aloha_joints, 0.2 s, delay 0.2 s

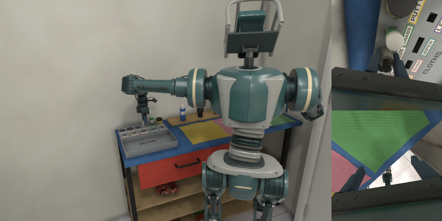R joints 48 23 -31 82 42 -114 28, 530 -221 102, 0 0 -100, 0 -100 0, 110. L joints 53 97 -78 89 95 -66 -64, 307 597 66, 0 0 -100, -83 -55 0, 29. Torso joints 387. Base. Camera -948 68 685, 89 27 -37, 27 -96 -6
[0.930, 1.691, -1.358, 1.562, 1.651, -1.150, -1.120, 0.27, 0.835, 0.395, -0.545, 1.439, 0.727, -1.998, 0.484, 1.00, 0.387, 0.000, 0.000, 0.000]

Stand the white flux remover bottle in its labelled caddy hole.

[0.924, 1.684, -1.365, 1.556, 1.650, -1.136, -1.120, 0.24, 0.835, 0.395, -0.545, 1.439, 0.727, -1.998, 0.484, 1.00, 0.387, 0.000, 0.000, 0.000]
